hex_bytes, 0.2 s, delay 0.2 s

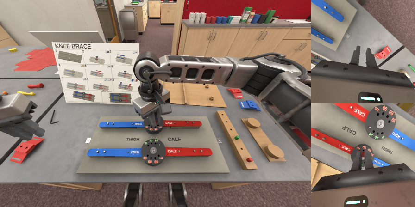R -1 332 218, 9 99 -11, -77 0 -64, 10. L -350 276 139, 0 100 0, -92 0 -39, 18. Base. Head 0 47. Camera 427, 0 73 68, 100 0 0

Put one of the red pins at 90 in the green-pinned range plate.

80480981E800800800FF0800800800800800800D4F800800800800800
